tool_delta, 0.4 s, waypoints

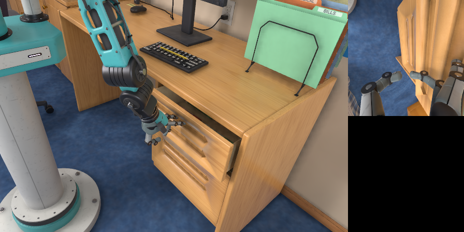R -5 567 624, 32 91 25, 70 -41 59, 13, tips 0 -15 108, 19 84 110, 0 13 109, -19 85 110. Camera 621, 3 61 79, 100 -6 0

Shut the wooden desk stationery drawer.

R501533515497500499499t500500500i500505495m500500501r500506492
